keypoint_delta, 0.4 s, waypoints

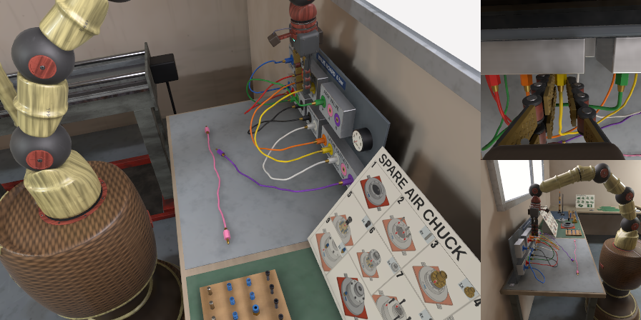R 141 531 902, 6 100 8, 22 6 -97, 14. Base. Camera 1506, -6 66 75, 100 9 0

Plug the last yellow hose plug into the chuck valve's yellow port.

R499500500498498512503500486
